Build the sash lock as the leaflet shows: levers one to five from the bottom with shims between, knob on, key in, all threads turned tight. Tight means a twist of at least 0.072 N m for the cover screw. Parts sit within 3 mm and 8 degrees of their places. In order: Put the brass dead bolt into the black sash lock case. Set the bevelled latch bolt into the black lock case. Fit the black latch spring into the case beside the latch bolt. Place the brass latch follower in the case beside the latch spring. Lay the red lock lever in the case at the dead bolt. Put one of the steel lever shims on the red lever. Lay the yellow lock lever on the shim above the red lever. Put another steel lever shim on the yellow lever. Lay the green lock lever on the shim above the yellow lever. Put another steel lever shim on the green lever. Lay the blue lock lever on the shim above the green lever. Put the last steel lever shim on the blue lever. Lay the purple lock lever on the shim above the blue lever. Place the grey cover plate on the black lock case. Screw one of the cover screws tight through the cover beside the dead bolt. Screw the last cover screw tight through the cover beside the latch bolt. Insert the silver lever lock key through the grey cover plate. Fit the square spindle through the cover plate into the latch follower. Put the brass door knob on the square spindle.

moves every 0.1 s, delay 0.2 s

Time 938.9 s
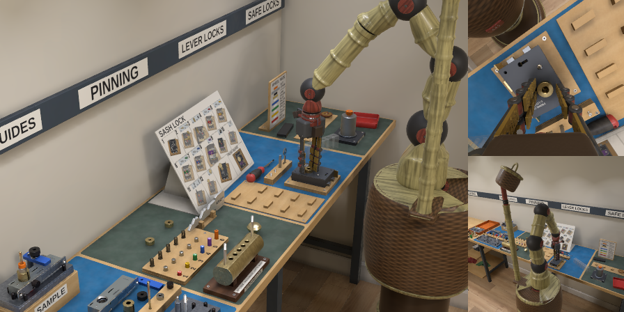C525 R565767793500600500415500447038e631619770

R502489500
R501486500
R497487500500500500493
R478485502500498500500
R457483503500495500485
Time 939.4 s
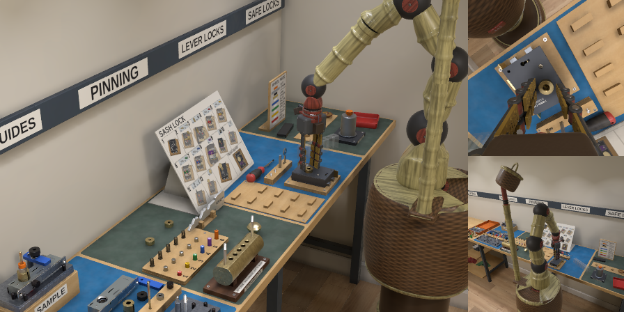C525 R565763793500600500415500447038e634618769

R442487505500493500500
R441496504500493500481
R452505503500494500500
R467509502500496501500
R484513501500498501500
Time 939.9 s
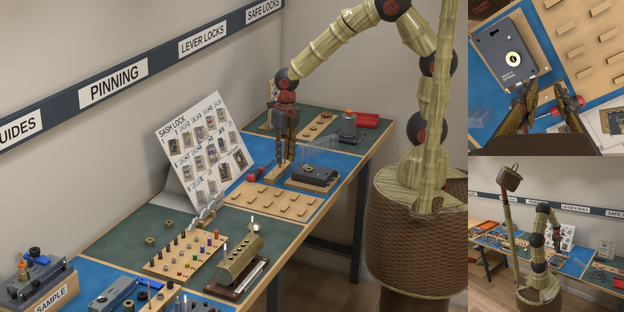C525 R537761795501600500422501438019e616622773

R495516501
R500512501
hold
hold
hold
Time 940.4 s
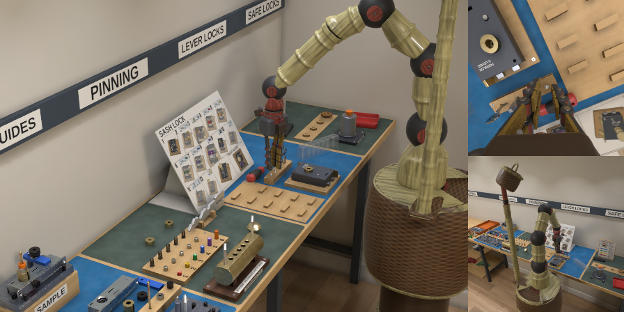C525 R534766795501600500422501437019e609626774

hold
R501507500
R502515500499500501500
R502517500
R502511500
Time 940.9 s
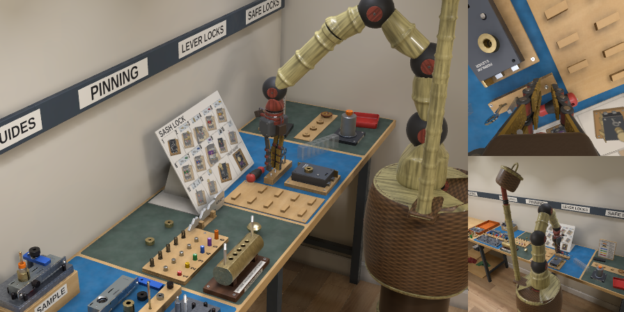C525 R534769795500600500422500437019e608627775

R501504500500500500500
hold
hold
hold
R501499501500500500481
hold
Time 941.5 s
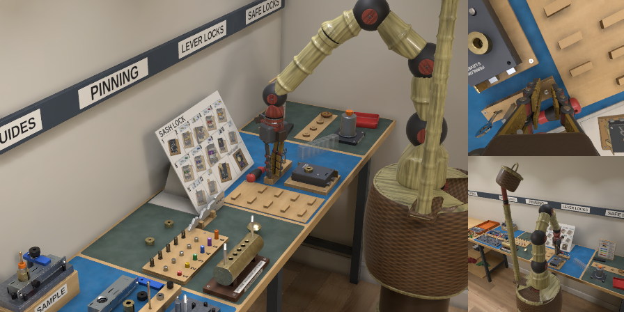C525 R534773795500600500422500437019e606628775

hold
R502498500
hold
hold
hold
